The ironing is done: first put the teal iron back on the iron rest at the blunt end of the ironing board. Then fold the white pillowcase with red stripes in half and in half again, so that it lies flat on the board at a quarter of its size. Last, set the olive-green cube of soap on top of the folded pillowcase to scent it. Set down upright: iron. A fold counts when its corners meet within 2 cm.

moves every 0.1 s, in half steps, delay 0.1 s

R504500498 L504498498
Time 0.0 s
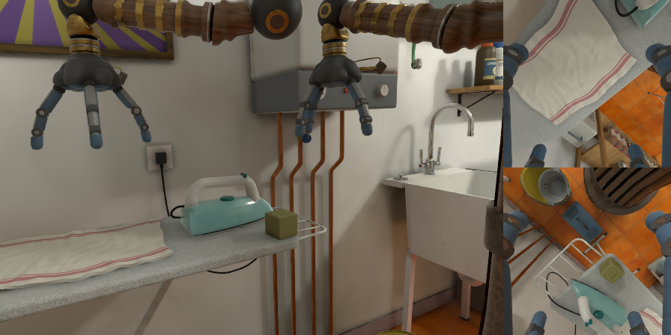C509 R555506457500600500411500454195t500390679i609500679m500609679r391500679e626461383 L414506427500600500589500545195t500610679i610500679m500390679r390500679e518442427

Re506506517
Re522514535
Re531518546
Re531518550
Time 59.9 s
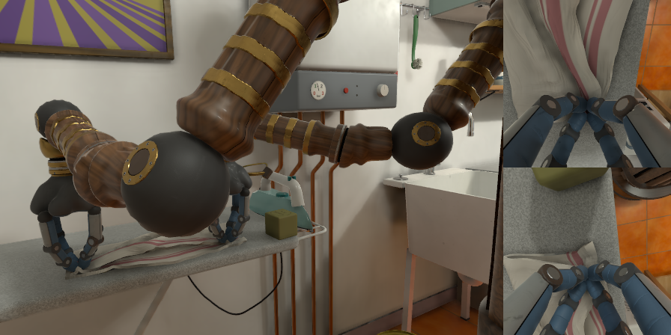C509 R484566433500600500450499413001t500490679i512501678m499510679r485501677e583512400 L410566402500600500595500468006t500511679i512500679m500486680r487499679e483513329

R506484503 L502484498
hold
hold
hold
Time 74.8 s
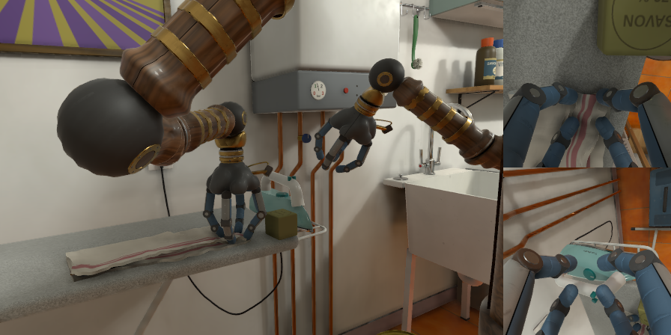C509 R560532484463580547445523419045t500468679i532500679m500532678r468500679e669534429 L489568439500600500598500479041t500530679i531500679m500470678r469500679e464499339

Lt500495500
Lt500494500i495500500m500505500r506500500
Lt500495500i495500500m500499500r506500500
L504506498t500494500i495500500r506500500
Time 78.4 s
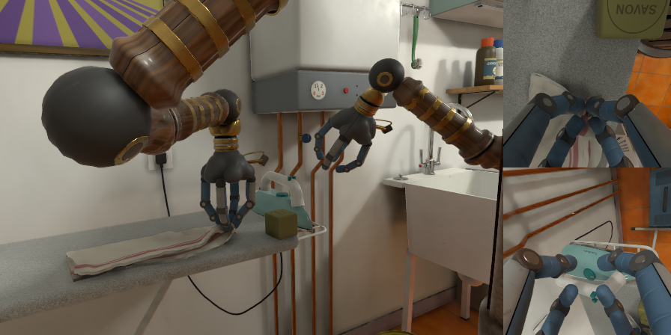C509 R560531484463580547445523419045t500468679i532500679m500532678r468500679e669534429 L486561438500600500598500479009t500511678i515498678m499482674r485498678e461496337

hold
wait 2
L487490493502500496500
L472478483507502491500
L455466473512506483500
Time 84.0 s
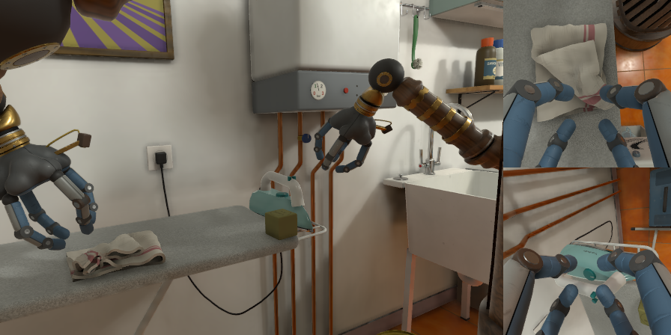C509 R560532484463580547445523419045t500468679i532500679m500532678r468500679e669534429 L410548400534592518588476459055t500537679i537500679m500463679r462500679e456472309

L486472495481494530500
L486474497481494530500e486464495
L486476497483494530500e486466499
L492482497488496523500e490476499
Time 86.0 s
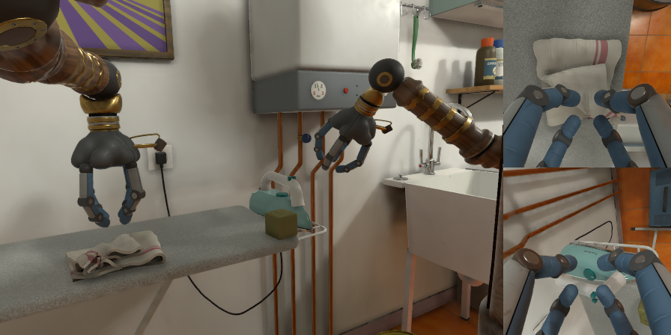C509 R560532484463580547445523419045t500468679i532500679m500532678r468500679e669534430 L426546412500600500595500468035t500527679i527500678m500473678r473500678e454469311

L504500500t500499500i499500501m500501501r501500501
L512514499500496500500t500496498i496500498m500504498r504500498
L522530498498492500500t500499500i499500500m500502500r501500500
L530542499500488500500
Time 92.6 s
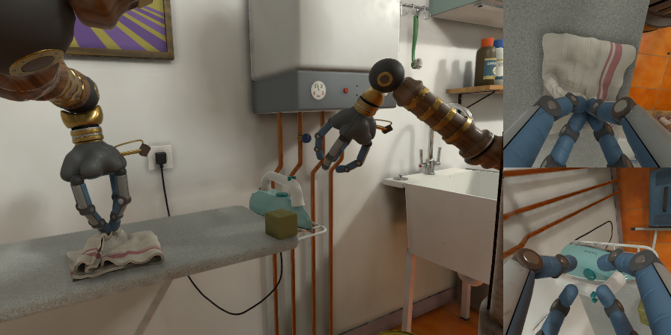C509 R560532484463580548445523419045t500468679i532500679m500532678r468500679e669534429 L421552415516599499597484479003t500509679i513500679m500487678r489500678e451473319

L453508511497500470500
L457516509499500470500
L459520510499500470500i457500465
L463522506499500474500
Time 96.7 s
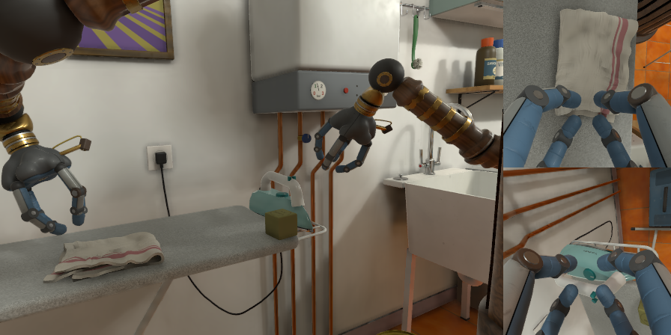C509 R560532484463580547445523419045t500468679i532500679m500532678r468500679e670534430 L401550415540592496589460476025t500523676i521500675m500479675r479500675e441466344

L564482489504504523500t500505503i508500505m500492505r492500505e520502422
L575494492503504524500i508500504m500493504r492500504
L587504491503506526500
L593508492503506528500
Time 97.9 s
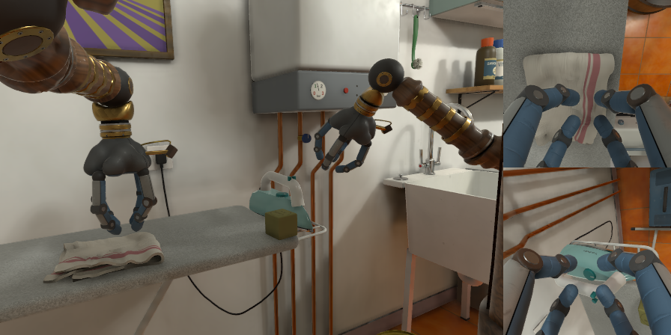C509 R560532484463580547445523419045t500468679i532500679m500532678r468500679e669534429 L432550411500600500595500468035t500527679i527500679m500473678r473500679e455471310

L519528506
L525540509
L525544509
L519538506
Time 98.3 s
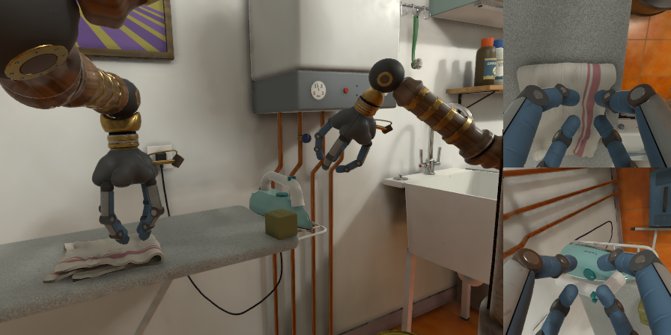C509 R560532484463580547445523419045t500468679i532500679m500532678r468500679e669534429 L436557413501600500595499468035t500527679i527500679m500473678r473500679e456475311

L512528503
L508522501
L506518501
L504516498e500502504
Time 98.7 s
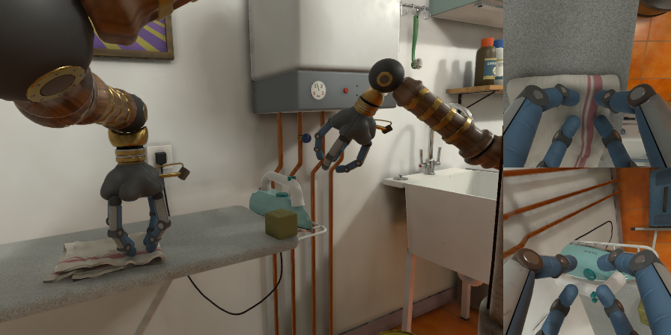C509 R560532484463580547445523419045t500468679i532500679m500532678r468500679e669534429 L438564414500600500595499468035t500527679i527500679m500473678r473500679e458479313

L502514498
L502508498
hold
Lt500497500i498500500m500502500r503500500
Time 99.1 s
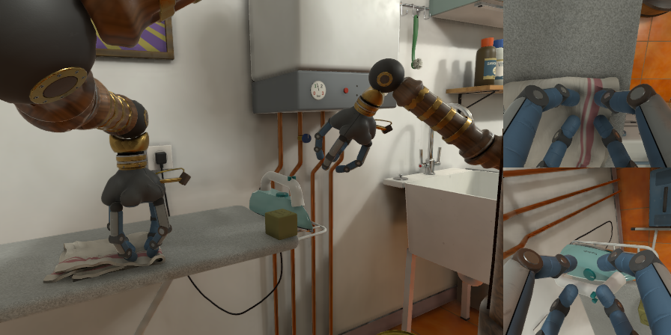C509 R560532484463580547445523419045t500468679i532500679m500532678r468500679e669534429 L438566414500600500595500468034t500527679i527500679m500473678r473500679e459480313

Lt500495500i496500500m500504500r505500500
hold
Lt500495500i495500500m500504500r505500500
Lt500495500i495500500m500505500r506500500
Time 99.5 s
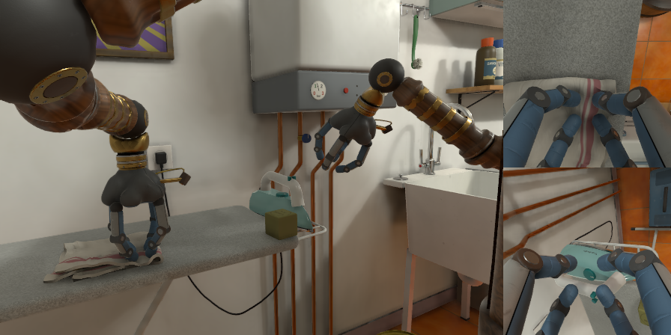C509 R560532484463580547445523419045t500468679i532500679m500532678r468500679e669534429 L438566414500600500595500468028t500523679i525500679m500475679r476500679e459480313

Lt500495500i494500500m500505500r506500500
Lt500494499i493500499m500506499r507500499
Lt500494499i493500499m500507499r508500499
Lt500494499i492500498
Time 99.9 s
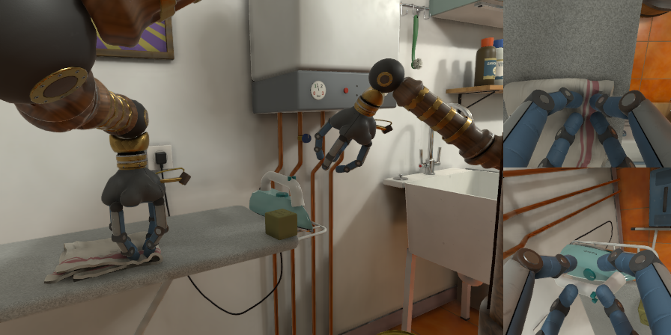C509 R560532484463580547445523419045t500468679i532500679m500532678r468500679e669534429 L438566414500600500595500468019t500518679i521500680m500479679r481500680e459480313

Lt500494499i497500498m500506499r508500498
Lt500494499m500507499r504500498
Lt500498499i495500498m500504498r506500497
Lt500487492i479500489m500520488r523501487
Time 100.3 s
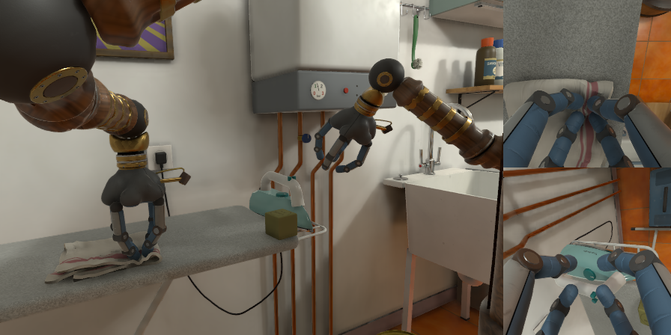C509 R560532484463580547445523419045t500468679i532500679m500532678r468500679e669534429 L438566414500600500595500468013t500514680i520500679m500481681r482499681e459480313

Lt500477484i464500477m500535475r538501474
L502502500t500470478i457501466m500542466r546501463
Lt500471479i460501468m500539469
hold
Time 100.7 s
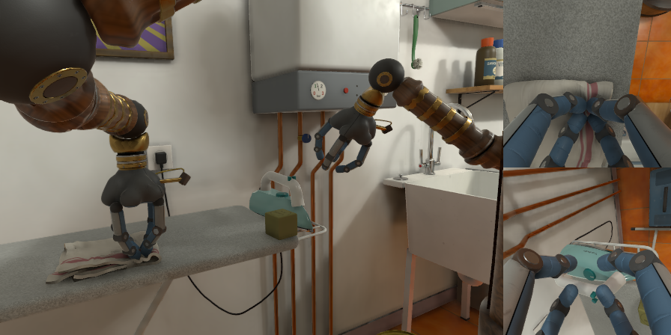C509 R560532484463580547445523419045t500468679i532500679m500532678r468500679e669534429 L438566414500600500595500468005t500511678i513499677m500486677r486499680e459480313

hold
hold
hold
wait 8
L504490498
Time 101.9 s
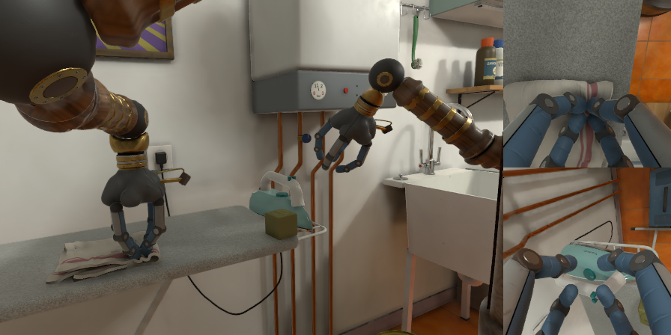C509 R560532484463580547445523419045t500468679i532500679m500532678r468500679e669534429 L438566414500600500595500468005t500511678i513499677m500486677r486499679e458480313

L508478499
L512476501
L516478502
L520486502
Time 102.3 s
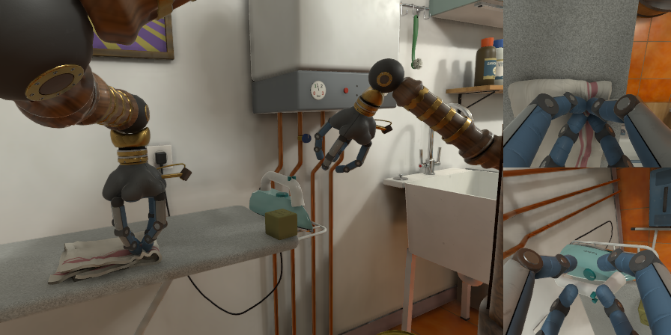C509 R560532484463580547445523419045t500468679i532500679m500532678r468500679e669534429 L439563414500600500595500468005t500511678i513499677m500487677r486499679e458479312

L522492504
L516496502
hold
hold
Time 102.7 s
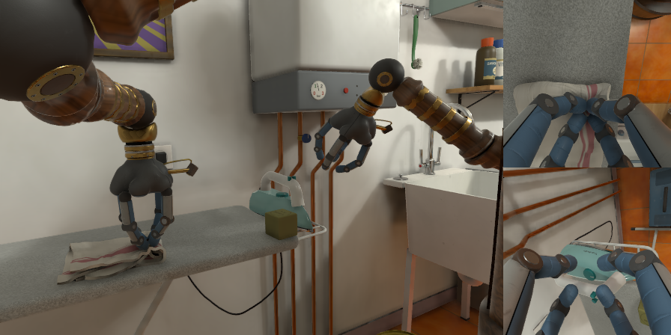C509 R560532484463580547445523419045t500468679i532500679m500532678r468500679e669534429 L443561415500600500595500468005t500511678i513499677m500487677r486499679e458479312

hold
hold
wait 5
L500506500
L496512500
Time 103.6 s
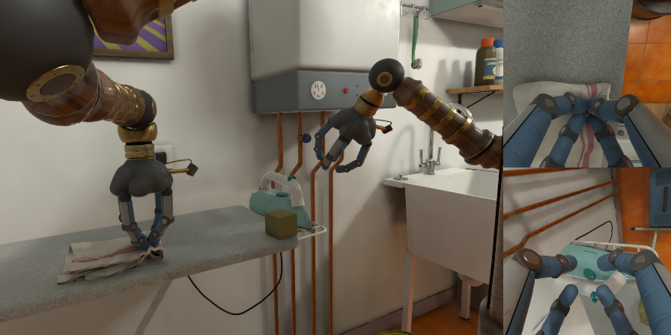C509 R560532484463580547445523419045t500468679i532500679m500532678r468500679e669534429 L443561414500600500595500468005t500511678i513499677m500487677r486499679e458479312

L492512497
L488510497
L486506497
L486502497
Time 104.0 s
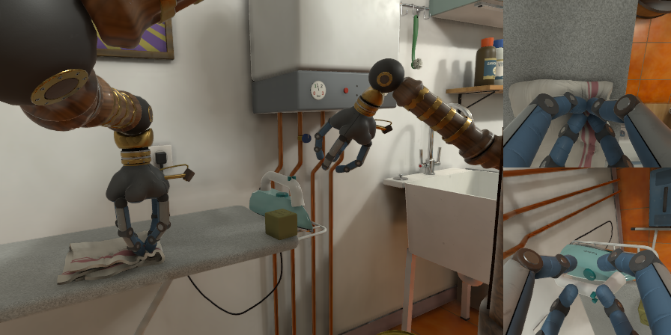C509 R560532484463580547445523419045t500468679i532500679m500532678r468500679e669534429 L440564414501600500595499468005t500511678i513499677m500487677r486499679e459480313

L486500497
L486500497
hold
hold
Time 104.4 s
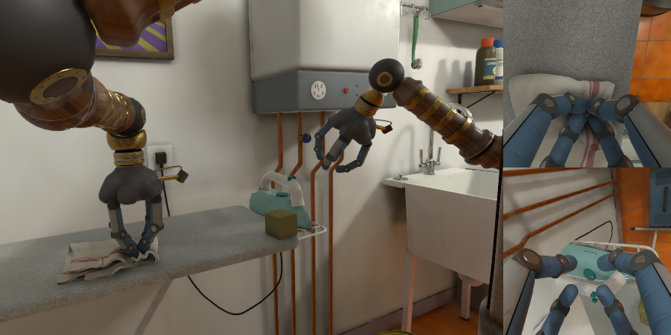C509 R560532484463580547445523419045t500468679i532500679m500532678r468500679e669534429 L437565414501600500595499468005t500511678i513499677m500487677r486499679e458479313

L502498498
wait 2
L508492501e494492501
L514484503
L517482508
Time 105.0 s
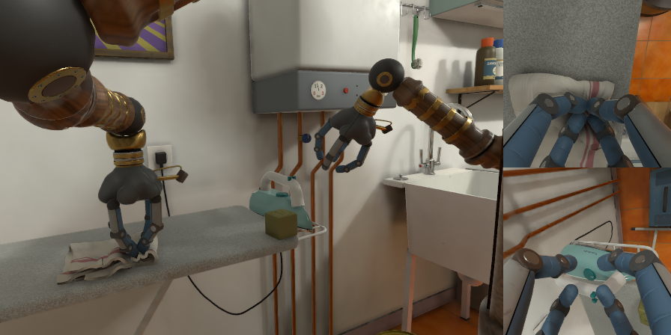C509 R560532484463580547445523419045t500468679i532500679m500532678r468500679e669534429 L437564414500600500595499468005t500511678i513499677m500487677r486499679e458479313

L521486510
L523490508
L525494509
L523496510
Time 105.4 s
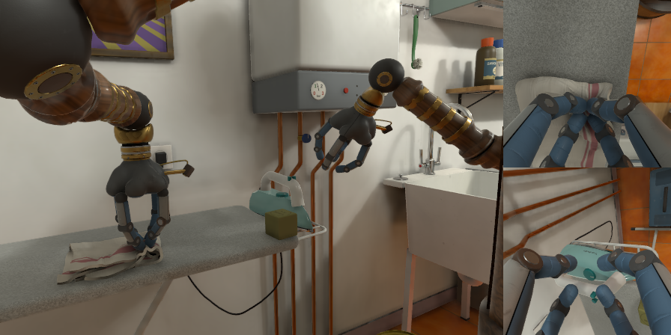C509 R560532484463580547445523419045t500468679i532500679m500532678r468500679e669534429 L441562416500600500595500468005t500511678i513499677m500487677r486499679e457479314

L521496508
L514496505
hold
hold
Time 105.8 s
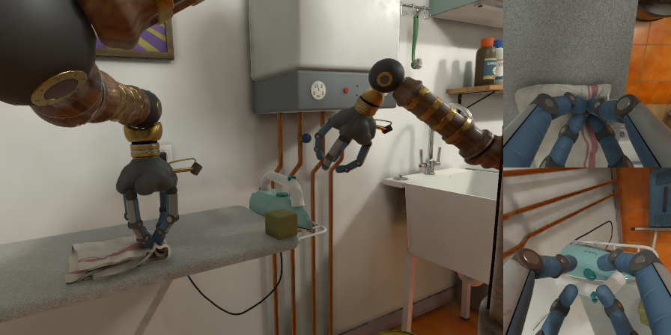C509 R560532484463580547445523419045t500468679i532500679m500532678r468500679e669534429 L445561417500600500595500468005t500511678i513499677m500487677r486499679e458480315

L502498498
hold
Le482472502
Le467448507
Le465442508
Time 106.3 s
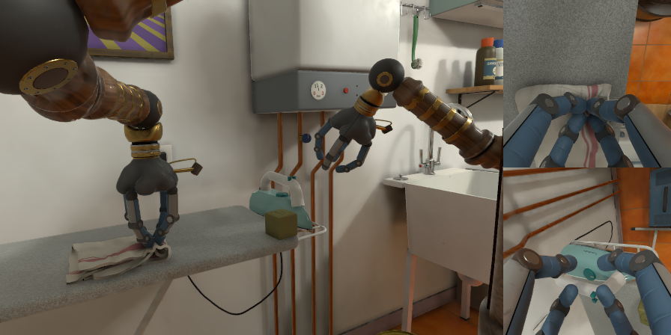C509 R560531484463580547445523419045t500468679i532500679m500532678r468500679e669534429 L445561417500600500595500468005t500511678i513499677m500487677r486499679e456477315

Le467444511
Le466440513
Le468440515
Le470440519
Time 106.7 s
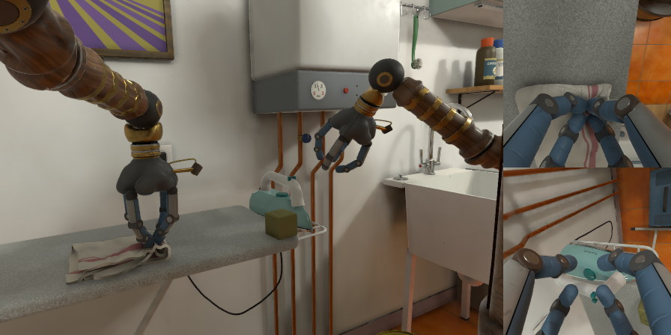C509 R560532484463580547445523419045t500468679i532500679m500532678r468500679e669534429 L445561417500600499595500468005t500511678i513499677m500487677r486499679e448464317

Le472442521
Le473442523
Le475440526
Le477440530
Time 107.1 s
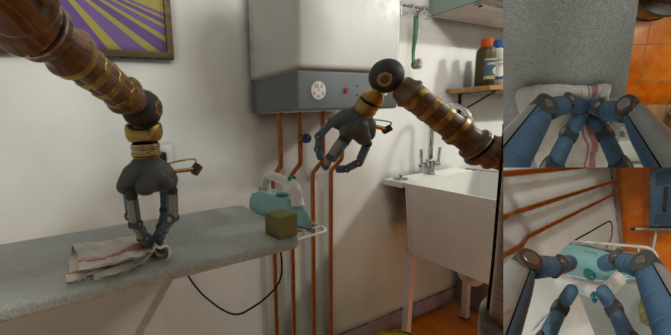C509 R560532484463580547445523419045t500468679i532500679m500532678r468500679e669534429 L445561418500600500595500468005t500511678i513499677m500487677r486499679e442451321

Le481450528
hold
hold
hold
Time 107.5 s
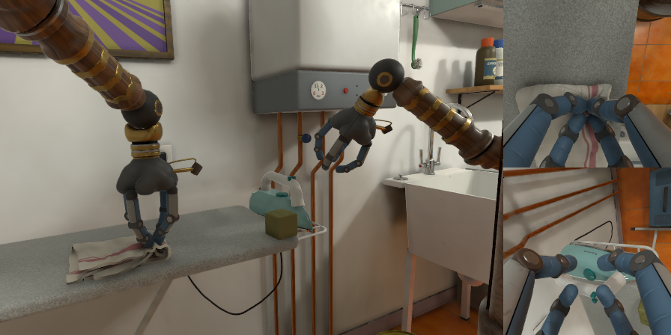C509 R560532484463580547445523419045t500468679i532500679m500532678r468500679e669534429 L445561418500600500595500468005t500511678i513499677m500487677r486499679e438441326

R498494482500502502500t500503500i496500500m500498500r504500500 L504498500491498505500
R492488463495504506500t500509500i491500500m500492500r509500500 L504498500485496508500
R484480440493506509500t500512500i488500500m500489500r512500500 L504498502483494510500e483488563
R478472421491508513500t500505500i494500500m500490500r506500500 L504498502481494512500
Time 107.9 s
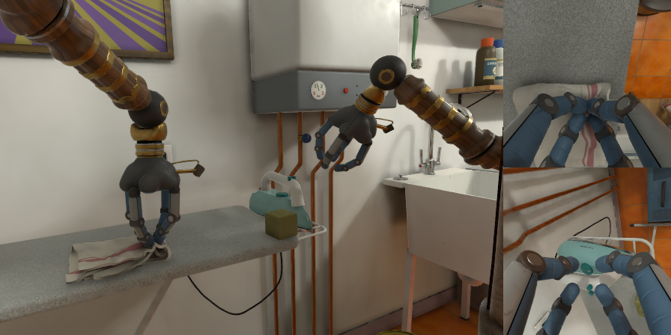C509 R558530479462580547443519420035t500473679i527500679m500528679r473500679e668534429 L445561417497600493595501470005t500511678i513499677m500487677r486499679e437441331

R475470409488510515500t500505500i495500499m500495500r505500499 L504496502481496512500
R474470405486510515500t500502499i496500498m500498499r504500498 L504496500481496510500
R470472406486510515500t500508496i488500494m500491495r512500494 L504498500481496510500
R463478410488510515500t500502499i497500499m500497499r503500499 L504498502481496510500
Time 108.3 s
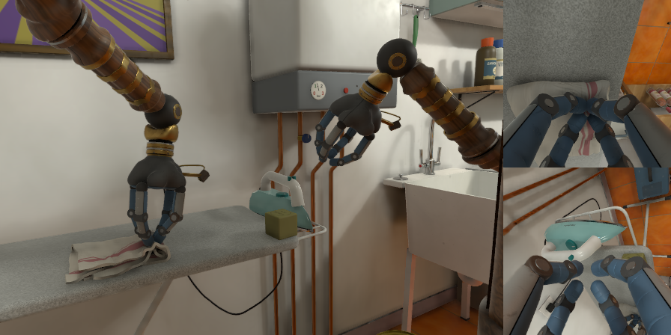C509 R552523458456579543436506424021t500480678i520500678m500521678r480500678e663535426 L445561417489597478596505473005t500511678i513499677m500487677r486499679e434439344

R455490417488510515500t500506497i493500496m500491496r507500496 L504498502481496510500
R448502422486510515500t500508496i489500494m500487493r511500494e459504466 L504498502481494512500
R439514427486510515500t500497502i505500503m500504503r495500503e463502468 L504498502481494512500
R433522431488510515500t500497502i502500502m500502502r498500502e466502476 L504498502481496510500
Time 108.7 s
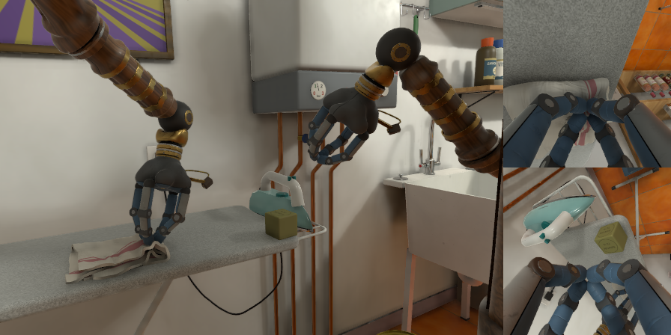C509 R540522440451578540429492430005t500487675i511500674m500511674r489499674e654536420 L445561417483592464597509476005t500511678i513500677m500487677r486499679e433440357

R431526430488510517500t500494503i508500504m500508504r492501504 L504498500481496510500
R429528432486510517500 L504500500481496510500
R429528434486508517500i504500502m500504502 L504498500481496512500
R429530434488508517500t500499501r498500501 L504498500481496512500i462500469
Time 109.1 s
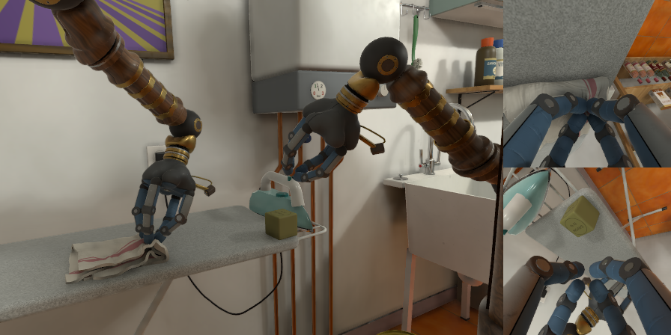C509 R524528425446575537426477437019t500481678i519500678m500519678r481500678e646536415 L445561417478584451597512477005t500511678i512500677m500487677r486500679e434442369

R429530434488510517500 L504498502481494510500
R426528436488510517500 L504498502483494510500
R422528439486508515500 L504498500489498507500
R419528445487508513500
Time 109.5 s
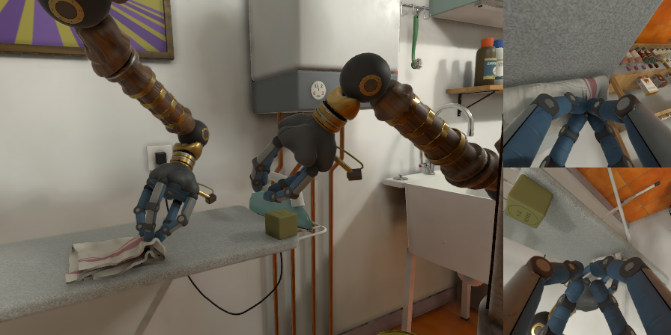C509 R506535411440572535424463446020t500480679i520500679m500520679r480500679e638535410 L445561417474575439596517479005t500511678i512500677m500487677r486499680e436445380

R417526451487508511500 L502498498
R414526455487508511500
R412524460487508509500
R409524462487508509500
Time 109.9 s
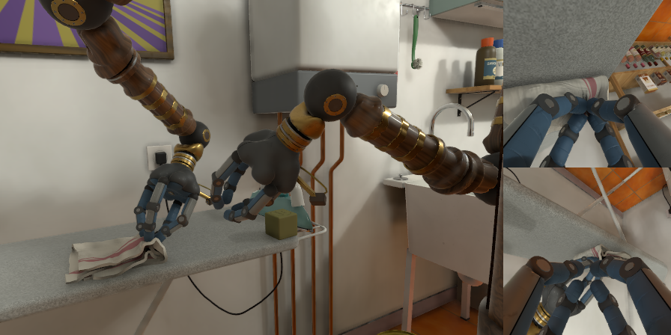C509 R487541400437570533424453456020t500480679i520500679m500520679r480500679e626533403 L445561417473575439596517479005t500511678i512500677m500487677r486499680e436446381

R409524462487508509500
R410524460487508509500
R410524460487508509500
R412524460487508509500
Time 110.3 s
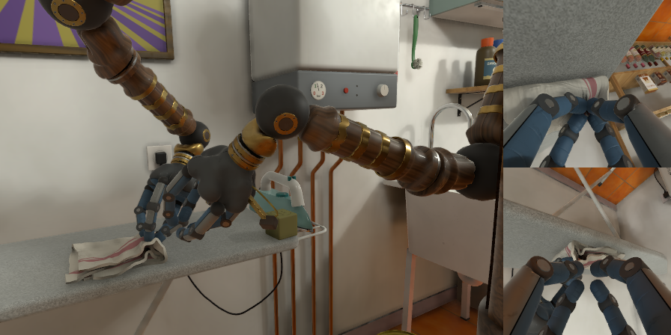C509 R466546392436570532424445466020t500480679i520500679m500520679r480500679e610527396 L445561417473575439596517479005t500511678i512500677m500487677r486499680e437446382

R411524462487508509500
R413524467489508509500
R426522480491506507500
R438518495493502505500
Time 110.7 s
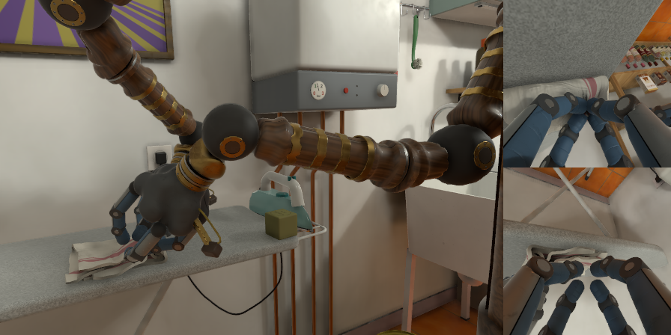C509 R446552384434568531425438476020t500480679i520500679m500520679r480500679e594517390 L445561417473575439596517479005t500511678i512500677m500487677r486499680e436446382

R447518510
R450518519
R451518523
R453516525498500500500
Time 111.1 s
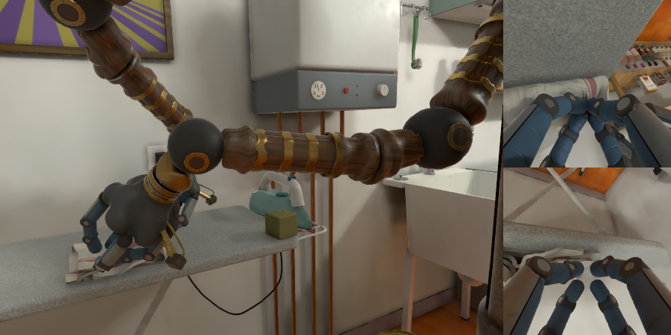C509 R433556386433568530426437478020t500480679i520500679m500520679r480500679e583509389 L445561417473575439596517479005t500511678i512500677m500487677r486499680e437446382

R461514522
R472512519
R487506511
hold
